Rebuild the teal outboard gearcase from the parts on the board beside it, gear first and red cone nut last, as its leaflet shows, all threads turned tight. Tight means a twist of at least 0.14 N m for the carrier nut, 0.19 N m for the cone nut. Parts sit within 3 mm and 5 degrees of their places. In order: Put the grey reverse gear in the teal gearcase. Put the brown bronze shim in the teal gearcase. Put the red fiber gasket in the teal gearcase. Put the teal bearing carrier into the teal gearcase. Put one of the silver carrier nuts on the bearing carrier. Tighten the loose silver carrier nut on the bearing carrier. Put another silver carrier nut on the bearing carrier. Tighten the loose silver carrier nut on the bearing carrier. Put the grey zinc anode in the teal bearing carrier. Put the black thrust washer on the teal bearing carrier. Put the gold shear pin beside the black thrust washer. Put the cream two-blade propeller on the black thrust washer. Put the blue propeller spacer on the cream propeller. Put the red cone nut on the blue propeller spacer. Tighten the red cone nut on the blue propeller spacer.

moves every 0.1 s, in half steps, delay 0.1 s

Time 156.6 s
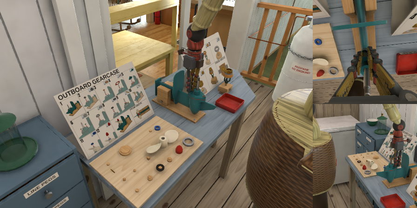C537 R545650487500600500572500569018e577495436

R502496500500496500500
R500488500500470500500
R500482500500440500500
R500484500500414500500
R502492500500400500500
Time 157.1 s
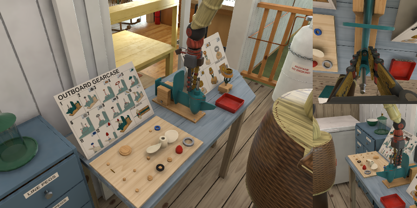C537 R545648487500600500542500591018e577493435

R500496500500392502500
R500496500500390502500
R502496500500390500500
R504496499500390500500
R504498499500390500500
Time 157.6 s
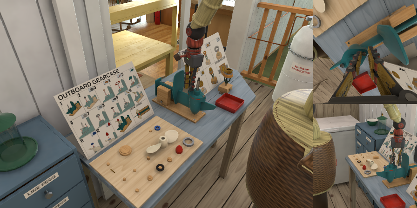C537 R545648488500600500449500586018e577493435

R502498500500390500500
R502496500500390500500
R505496503500390502500
R507498503498392502500
R504498499500392500500
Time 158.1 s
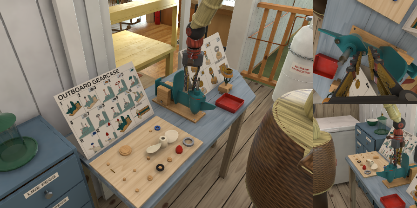C537 R545648488500600500400500506018e577493435

R502496498500390500500
R503498495500394500500
R503506495500418500500
R505514497500448500500
R503510497500476500500
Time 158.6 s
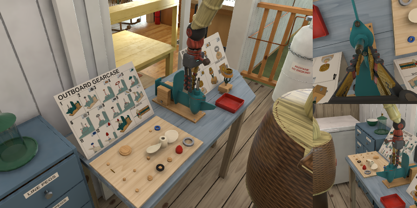C537 R545650487500600500425500434018e577494435

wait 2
R502498500
R502498500500500500482
hold
R502498500500502502500
hold
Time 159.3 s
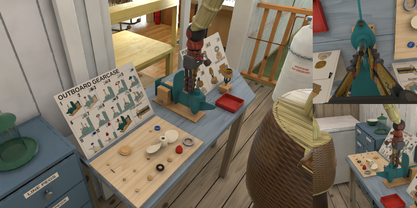C537 R545650487500600500427500431015e577495436

R502496500500506500500
R502496498500524500500
R502496498500548500500
R502496498500578500500
R502496498500602500500
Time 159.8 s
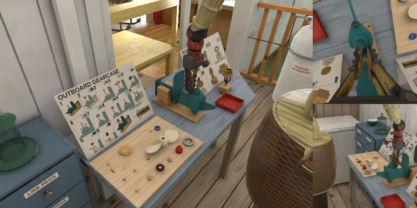C537 R545651487500600500409500458011e577495436

R502496498500614500500
R502496498500616500500
R502496498500616500500
R502496500500618502500
R502496500500618502500
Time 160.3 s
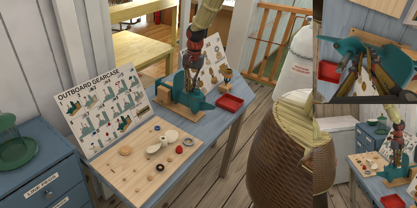C537 R545651487500600500417500556010e577495435

R502496500500618500500
R502496500502622500500
R502496500502620500500
R502496500502618500500
R502496500500618500500
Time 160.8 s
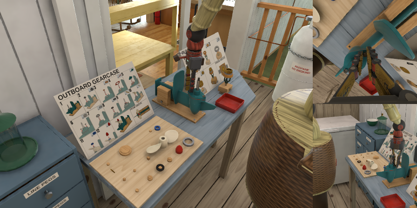C537 R545651487500600500507500600010e577495436

R502496500500618500500
R502498500500610500500
R504498499500572500500
hold
hold
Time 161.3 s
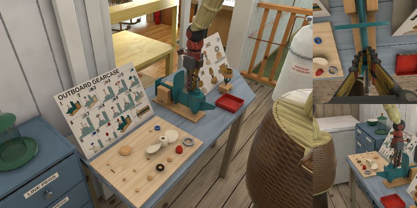C537 R545651487500600500572500569010e577495436

hold
R504498499500500500510
R504498499500500500507
hold
hold
hold
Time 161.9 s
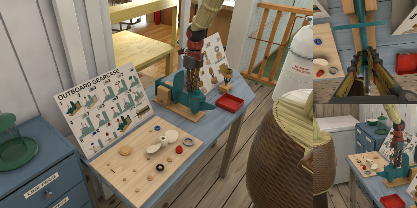C537 R545650487500600500572500569017e577495436

hold
R502494498500484500500
R500484500500456500500
R498480502500430502500
R498486502500416502500
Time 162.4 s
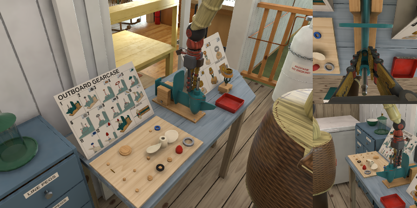C537 R545648488500600500551500586017e577493435

R502494500500410500500
R502496498500408500500
R502502498500420500500
R503510497500442500500
R503512497500466500500
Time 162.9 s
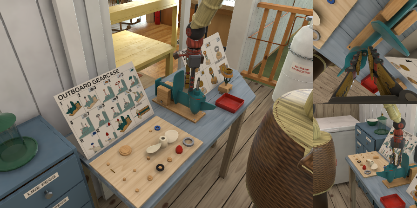C537 R545649487500600500482500598017e577494435

R504506499
hold
R504498499500500502500
hold
R502498498500500500500
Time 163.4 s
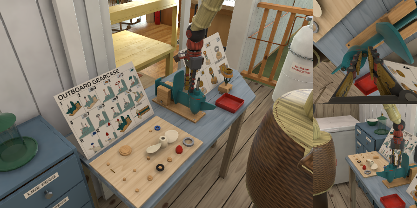C537 R545650487499600500476500597017e577495436

R502498500500500500483
R502498500500502500500
hold
R502498500500502500500
R502498500500502500500
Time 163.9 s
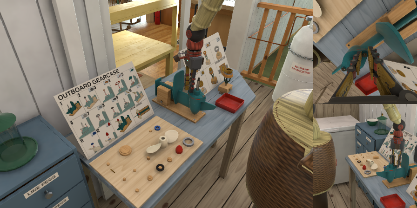C537 R545651487500600500477500597013e577495436

R502496500500504500500
hold
hold
R502496500502510502500
R502496500502522502500
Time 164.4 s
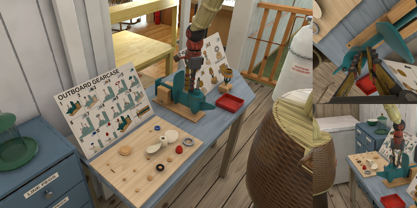C537 R545651487500600500480500598012e577495436

R502496500500524500500
R502496500500516500500
hold
hold
R502496500500528500500
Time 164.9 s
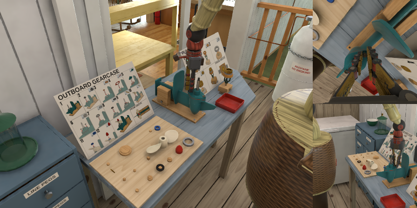C537 R545651487500600500491500600012e577495436

R502496500500552500500
R502496500500542500500
R502496500500518500500
hold
hold
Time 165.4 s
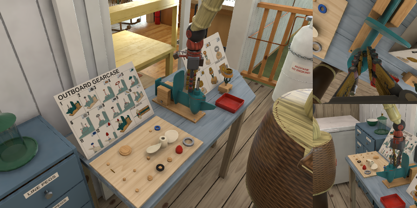C537 R545651487500600500515500599012e577495436

R502496500502520500500
R502496500500536500500
R502496500500530500500
hold
hold
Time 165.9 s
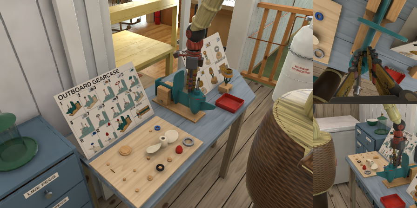C537 R545651487500600500530500595012e577495436

R502496500500520500500
R502496500500534500500
R500496500502528502500
R502496500502514502500
hold
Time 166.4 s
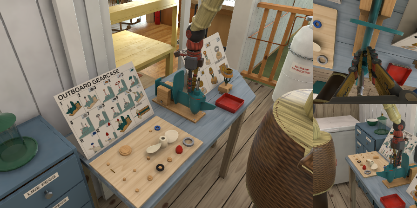C537 R545651487500600500544500590011e577495435

hold
R502496500500502500540
R502496500500502500540
R502496500500502500540
R502496500500502500540
R502496500500502500540
R502496500500502500540
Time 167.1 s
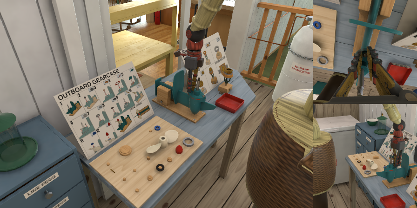C537 R545650487500600500545500589019e577495436

R503498497500502500540
R503498497500500502537
Re490504512
R502498498500500500500
hold
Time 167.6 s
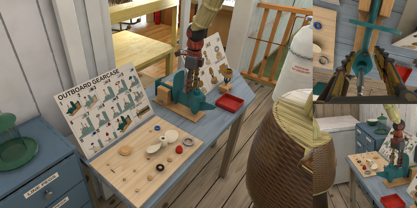C537 R545651487500600500545500589062e576494436

hold
R504482499
R504458499
R502428500
R502406500
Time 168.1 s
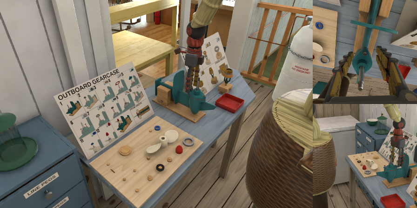C537 R545643487500600500546500589063e578489433

R503394493500498500500
R501392487500492500500
R498418462498478500500
R493458428498458498500
R491498402498442498500
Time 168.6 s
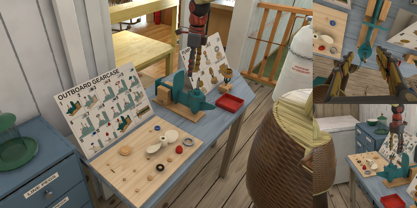C537 R544622480499600501531500595063e583474421

R490520394500436498500
R493540401500434500500
R496562413498434500500
R497576427498436500500
R496584433498438500500
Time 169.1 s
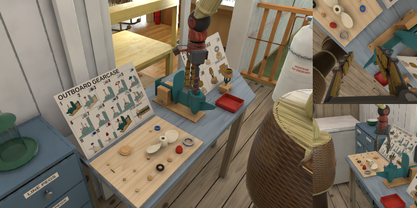C537 R541634456500600501474499596063e577475414

R496584433498438500500
R497584431498438500500
R498584433500436502500
R498584433500436502500
R496584435500438502500
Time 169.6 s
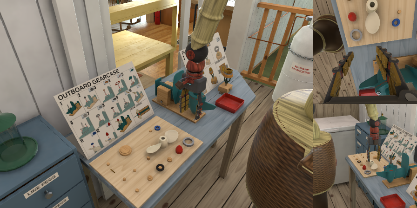C537 R539657439501600500426500567063e565489415

R495584438498442502500
R498584451498454502500
R500578471500474502500
R502566489500490502500
R503548497
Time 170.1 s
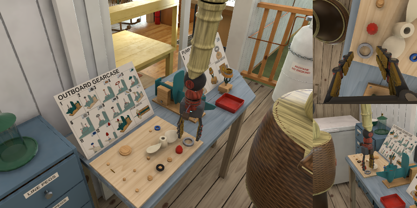C537 R538678429501600500408500539063e554506415

R502528500
R502510500
hold
hold
hold
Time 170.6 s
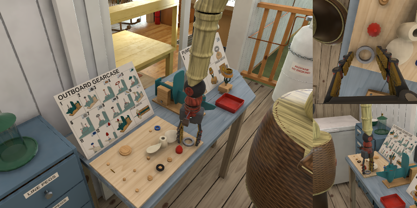C537 R538682429500600500408500539063e553510416

R503498503
hold
hold
R502496502
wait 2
R502496500500500500482
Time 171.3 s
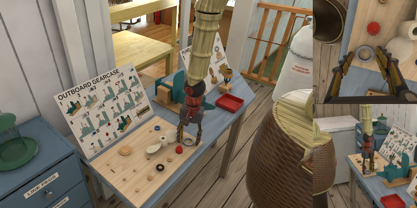C537 R538682429500600500408500539063e553510417

hold
hold
hold
hold
hold
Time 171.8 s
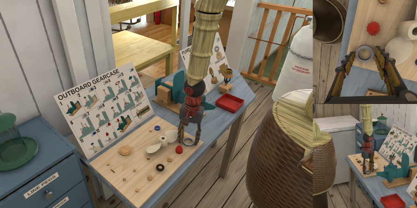C537 R538682429500600500408500539051e553510417

hold
hold
R502494500
R504472499
R504444501
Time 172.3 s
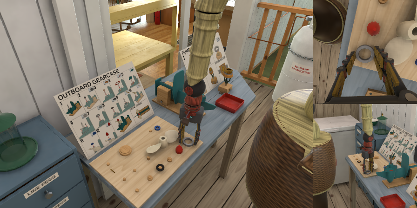C537 R538681429500600500408500539050e554509417

R504420511500490500500
R509412523500480500500
R514416536500472500500
R516426546500466498500
R515432550500462498500
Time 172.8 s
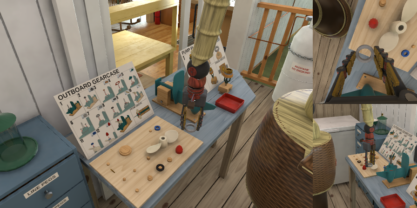C537 R540661436499600501402499521050e564491415

R515432550500460498500
R514430548500462500500
R514430548500462500500
R516432548500462500500
R516432548500462498500
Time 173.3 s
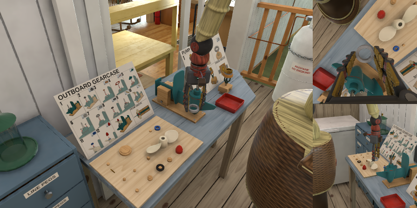C537 R544644449499600500401499486050e574480415

R515432550500462498500
R515432550500462500500
R515434552500462500500
R517438552502462500500
R519450559502462500500
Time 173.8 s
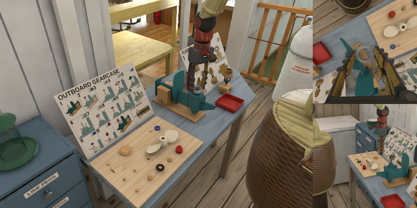C537 R547627462499600500411500454050e583471414

R520462563500462500500
R521476571500462500500
R521486571500466500500
R518498555502474500500
R513506534502482500500
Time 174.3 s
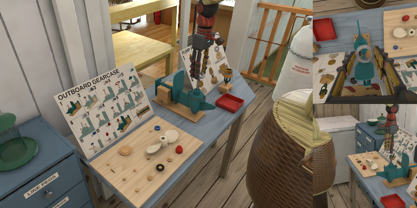C537 R552622479499600499430499429050e587472421

R509506512
hold
hold
hold
R500506498
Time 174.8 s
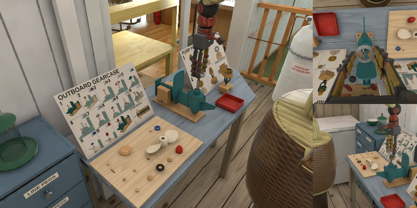C537 R553624480500600500433500426050e587473422

R500518500
R500524500
R502524500
R502524498
R503528497502498500500
